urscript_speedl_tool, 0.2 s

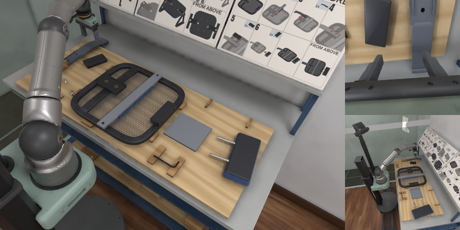R -376 765 1201, 4 100 8, -82 -1 57, 77. Base. Camera 1628, 4 74 67, 100 -5 0

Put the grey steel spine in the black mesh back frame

speedl(in_tool([-0.001, 0.000, 0.002, 0.00, 0.00, 0.00]), a=5)
rq_move(76)
set_base([0.000, 0.151, 0.00])
